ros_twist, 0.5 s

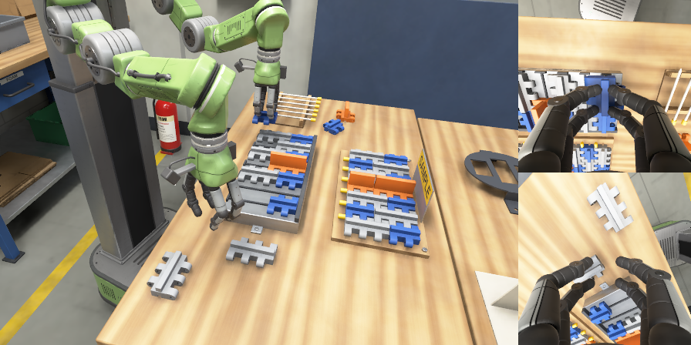R 568 -352 971, 0 0 -100, -95 30 0, 32, tips 19 -24 146, 18 24 147, -18 24 146, -18 -24 146. L 459 76 977, -1 1 -100, -27 96 1, 7, tips 19 12 145, 18 -12 145, -18 -16 147, -18 13 145. Base. Camera 877 -775 1434, -37 73 -58, 88 47 3

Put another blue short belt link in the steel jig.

right_twist: {linear: {x: -0.072, y: -0.163, z: -0.062}, angular: {x: 0.03, y: -0.01, z: 0.98}}
right_gripper: {position: 0.033}
right_thumb: {thumb_x: 0.000, thumb_y: 0.000, thumb_z: 0.000}
right_index: {index_x: 0.000, index_y: 0.000, index_z: 0.000}
right_middle: {middle_x: 0.000, middle_y: 0.000, middle_z: 0.000}
right_ring: {ring_x: 0.000, ring_y: 0.000, ring_z: 0.000}
left_twist: {linear: {x: 0.046, y: -0.072, z: -0.065}, angular: {x: 0.01, y: 0.00, z: -0.02}}
left_gripper: {position: 0.000}
left_thumb: {thumb_x: 0.000, thumb_y: 0.000, thumb_z: 0.000}
left_index: {index_x: 0.000, index_y: 0.000, index_z: 0.000}
left_middle: {middle_x: 0.000, middle_y: 0.000, middle_z: 0.000}
left_ring: {ring_x: 0.000, ring_y: 0.000, ring_z: 0.000}
cmd_vel: {linear: {x: 0.000, y: 0.000}, angular: {z: 0.000}}
